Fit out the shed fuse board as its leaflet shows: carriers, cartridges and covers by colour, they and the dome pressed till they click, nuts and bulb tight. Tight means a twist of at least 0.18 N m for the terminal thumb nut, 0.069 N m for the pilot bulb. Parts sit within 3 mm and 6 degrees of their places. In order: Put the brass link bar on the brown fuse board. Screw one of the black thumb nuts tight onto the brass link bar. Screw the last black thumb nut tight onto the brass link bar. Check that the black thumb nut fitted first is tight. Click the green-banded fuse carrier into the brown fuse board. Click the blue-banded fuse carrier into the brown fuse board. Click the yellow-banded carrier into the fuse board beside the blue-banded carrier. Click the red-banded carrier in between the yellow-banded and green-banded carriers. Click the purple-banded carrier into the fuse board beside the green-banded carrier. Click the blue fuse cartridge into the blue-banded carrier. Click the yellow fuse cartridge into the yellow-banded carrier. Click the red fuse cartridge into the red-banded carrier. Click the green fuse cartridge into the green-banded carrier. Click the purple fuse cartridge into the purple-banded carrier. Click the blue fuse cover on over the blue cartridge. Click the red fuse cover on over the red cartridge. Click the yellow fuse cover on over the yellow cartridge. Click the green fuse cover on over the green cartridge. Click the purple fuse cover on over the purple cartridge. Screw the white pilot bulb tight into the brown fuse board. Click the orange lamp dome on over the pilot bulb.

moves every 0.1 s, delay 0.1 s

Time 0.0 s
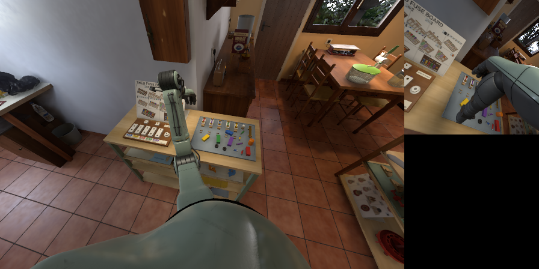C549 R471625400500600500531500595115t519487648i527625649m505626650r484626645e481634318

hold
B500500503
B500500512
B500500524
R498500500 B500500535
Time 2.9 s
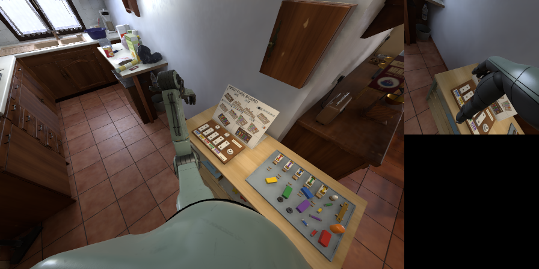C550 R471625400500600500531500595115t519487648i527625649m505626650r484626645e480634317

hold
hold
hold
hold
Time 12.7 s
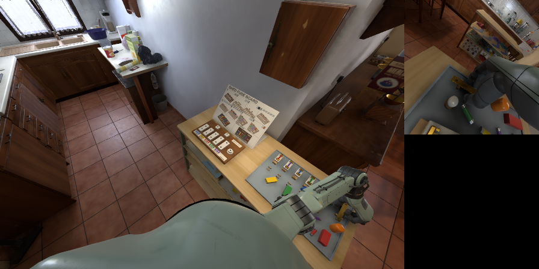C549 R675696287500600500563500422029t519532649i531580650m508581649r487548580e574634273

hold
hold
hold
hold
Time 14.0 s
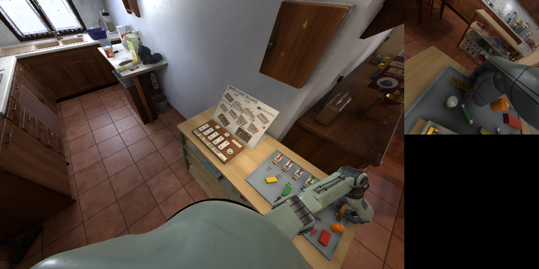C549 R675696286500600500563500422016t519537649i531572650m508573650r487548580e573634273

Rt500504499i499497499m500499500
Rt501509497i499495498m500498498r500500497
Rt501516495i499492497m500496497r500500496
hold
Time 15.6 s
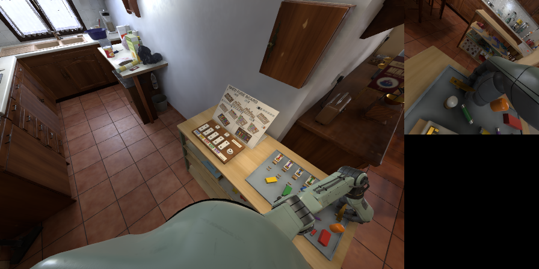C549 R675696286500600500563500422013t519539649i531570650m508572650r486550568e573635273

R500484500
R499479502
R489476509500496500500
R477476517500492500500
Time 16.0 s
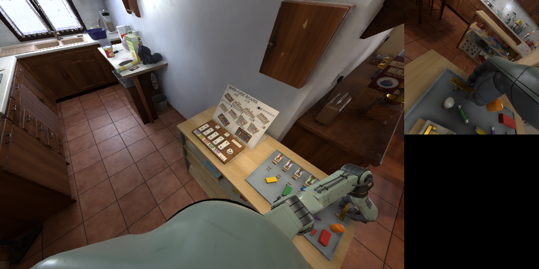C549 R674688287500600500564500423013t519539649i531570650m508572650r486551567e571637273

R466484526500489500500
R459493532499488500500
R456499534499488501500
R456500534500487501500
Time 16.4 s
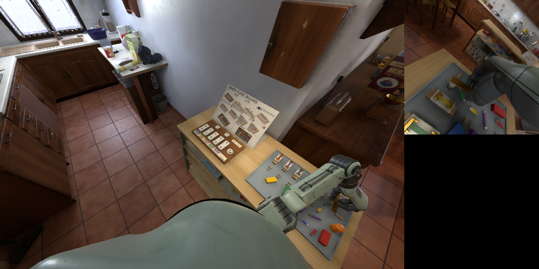C549 R659682299501600500575499434013t519539649i531570650m508572650r486551567e558648275

R456500534500487501500
R456501534500487501500
R456501535500487501500
R456500535500487501500
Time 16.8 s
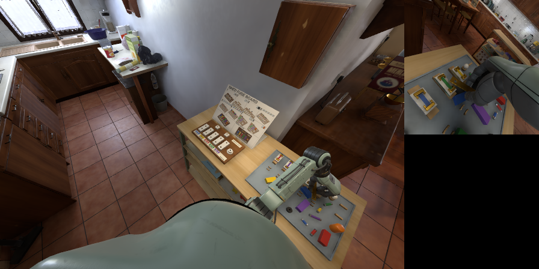C549 R639682314501600500587499450013t519539649i531570650m508572650r486551567e545655276

R457500536500487501500
R458500537500487501500
R459500538500487501500
R460500539501487501500
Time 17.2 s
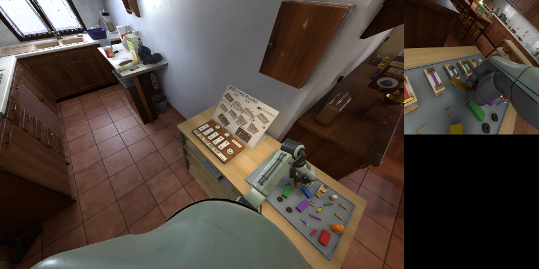C549 R621682329501600499595499468013t519539649i531570650m508572650r486551567e534659278

R461501540501487501500
R462500541500487501500
R462499541500488500500
R463500541501488500500
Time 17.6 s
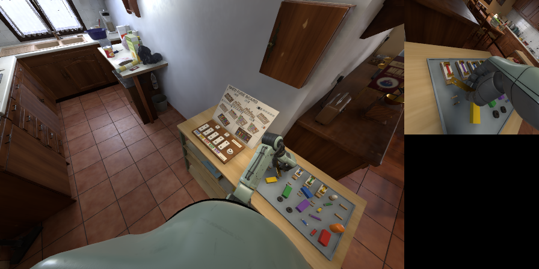C549 R603682347500600499599500487013t519539649i531570650m508572650r486551567e527659282

R463500540501487501500
R463499540500487501500
R463500541500487501500
R463500541501487501500
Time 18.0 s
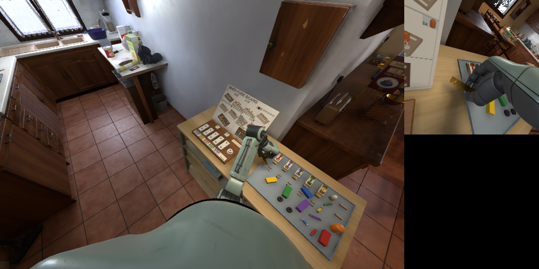C549 R589682363500600499600500504013t519539649i531570650m508572650r486551567e523658286

R463499541501487500500
R463499540501487500500
R463499540501487501500
R463499540501488501500
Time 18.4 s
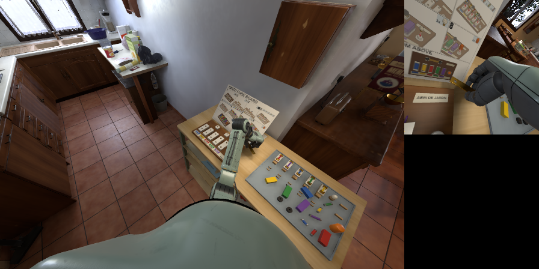C549 R572682380500600499597500524013t519539649i531570650m508572650r486551567e518656293

R463500540500488500500
R463499540501487500500
R463499541501487500500
R463499540501487500500
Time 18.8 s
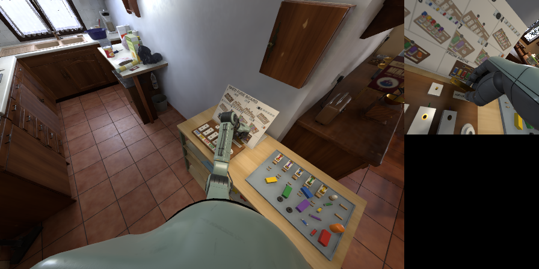C549 R554682400500600499590500544013t519539649i531570650m508572650r486551567e512649304

R464500540501487501500
R465502539501488501500
R473507530501491500500
R482511519501494500500
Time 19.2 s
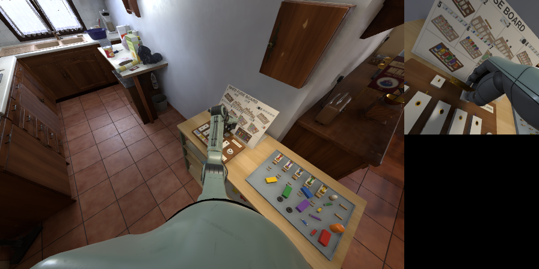C549 R538683418500600499580500560013t519539649i531570650m508572650r486551567e508642313

R492507509501497501500
R498502503
R501500500
hold
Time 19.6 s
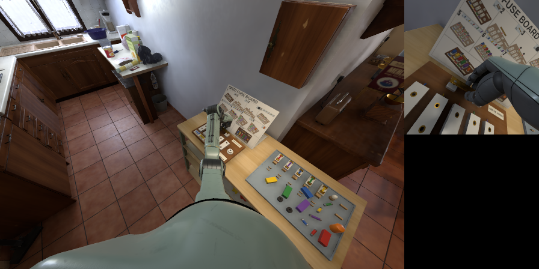C549 R534686422500600499578501563013t519539649i531570650m508572650r486551567e507641314

hold
hold
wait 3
R502503499500501500500
R503506499500502500500
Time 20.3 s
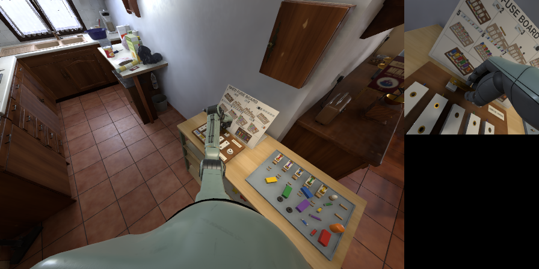C549 R535686421500600500578500563013t519539649i531570650m508572650r486551567e507641314

R503506499
R501504500
R500503500
R501502500
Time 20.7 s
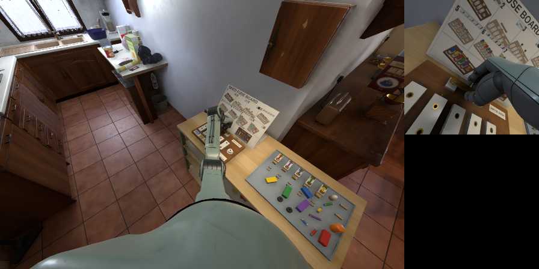C549 R536688421500600500579500561013t519539649i531570650m508572650r486551567e507641314

R500501501t502514496i499494499m500494497
R499501501
R498501500
R498501498
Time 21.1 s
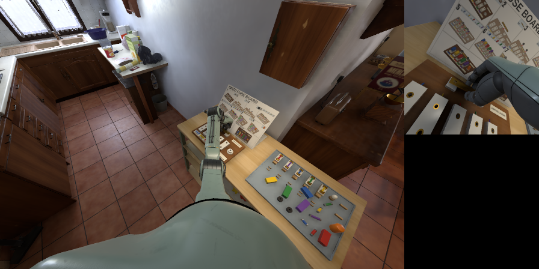C549 R536689421500600500579500561013t519539649i531571650m508572649r486551567e507641314

R500500498
R502499498
R502500499
R502501501
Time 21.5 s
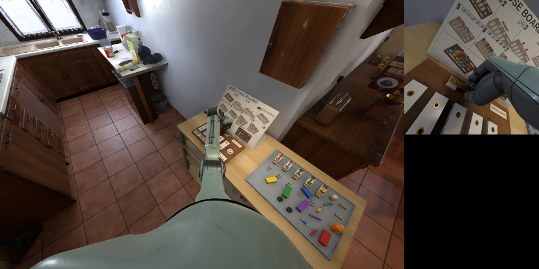C549 R536689421500600500579500562013t520539649i531571651m508572649r486551567e507642313

R501502501
R500503501
R500504500
R500505500
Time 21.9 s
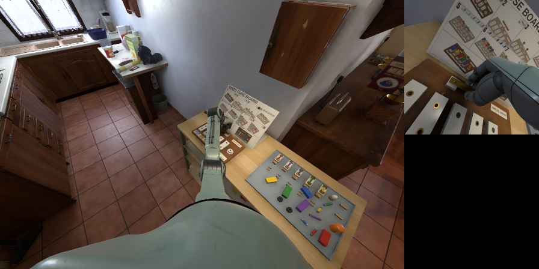C549 R536690421500600500579500561013t519539649i531570651m508571649r486551567e507642314

hold
R500502501
hold
hold
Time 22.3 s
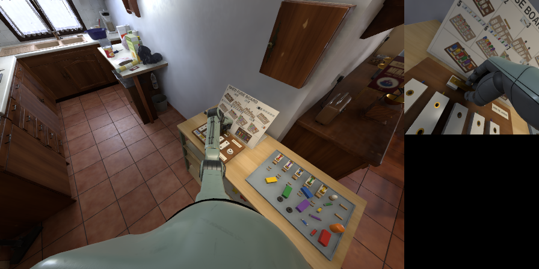C549 R536691421500600500579500561013t519539649i531570651m508571649r486551567e507642314

Rt500507498i499497499m500497499
Rt499500500i500499500m500499500
Rt500499500i500501500m500501500
hold
Rt501500500i500502500m500502500
Rt501500500i500502500m500502500
Rt500496500i500505500m500505500r500500501
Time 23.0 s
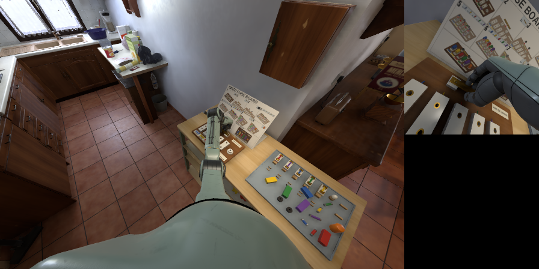C549 R536691421500600500579500561018t519536649i531573651m508573649r486551567e507642314

Rt500492499i500510499m500509500r500498506
Rt500490499i500511499m500510500r500499506
Rt500494500m500507501r500499506
Rt500498500r500499506
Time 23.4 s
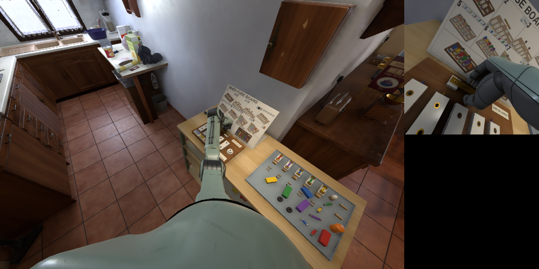C549 R536691421500600500579500561037t519527648i531583650m508583649r486550573e507642314

Rr500499506
Rt500501500
R500499500
R500496500
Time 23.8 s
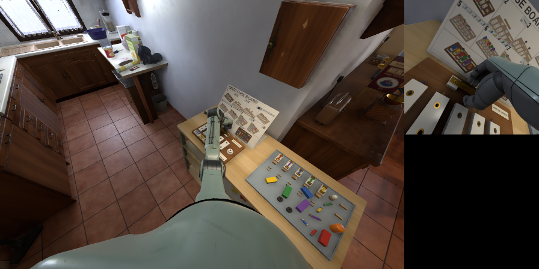C549 R536691421500600500579500561038t519528649i531584650m508584650r486549579e507642314

R500492500
R504487492
R511482480500499500500
R518485468500498500500
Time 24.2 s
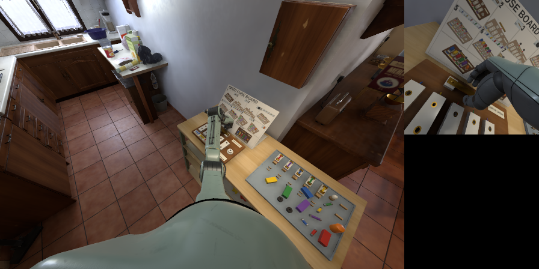C549 R538686417500600500578500562038t519528649i531585650m508584650r486549579e508644310

R523492459500498500500
R526498454499497500500
R526500453499497500500
R526501453499497500500
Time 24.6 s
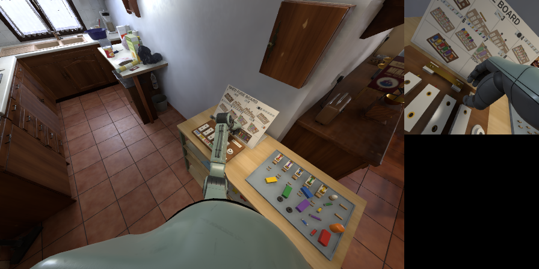C549 R548683398500600501576500565038t519528649i531585650m508584650r486549579e512655295

R527501452499497500500
R527501452499498500500
R526501453499498500500
R526501453499497500500
